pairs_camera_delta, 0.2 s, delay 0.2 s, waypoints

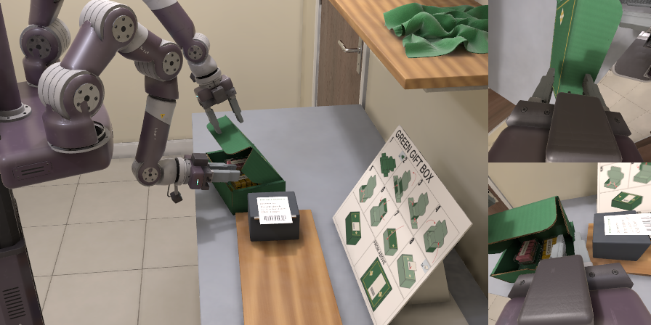R -29 26 1564, 92 3 38, 32 50 -81, 20. L -43 -106 1648, 35 82 44, -87 46 -16, 56. Base. Camera 1768, -2 -87 -49

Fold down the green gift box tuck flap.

R: position x=+28 y=+9 z=-22 rotation rx=-1.8 ry=-4.2 rz=+1.6 grip=-6 | L: position x=+0 y=+0 z=+2 rotation rx=-0.3 ry=-0.6 rz=-0.1 grip=+1 | base forward=+0 left=+0 turn_left=+0.0
